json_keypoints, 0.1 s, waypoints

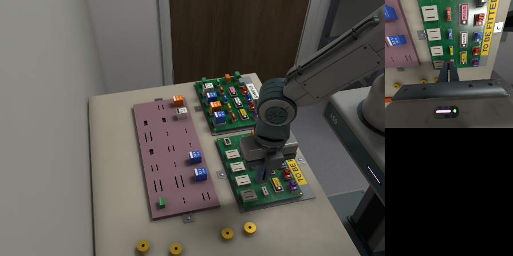R 447 101 55, 0 0 -100, -100 0 0, 4. Base. Camera 711 566 730, -15 -69 -71, -98 22 0
{"arm": {"points": [446.5, 100.0, 175.3, 458.5, 100.6, 55.3, 434.6, 100.6, 55.3]}, "base": [0.0, 0.0, 0.000]}

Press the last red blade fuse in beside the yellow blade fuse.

{"arm": {"points": [438.0, 111.6, 175.2, 447.6, 112.5, 55.2, 427.6, 112.4, 55.2]}, "base": [0.5, 0.0, 0.000]}
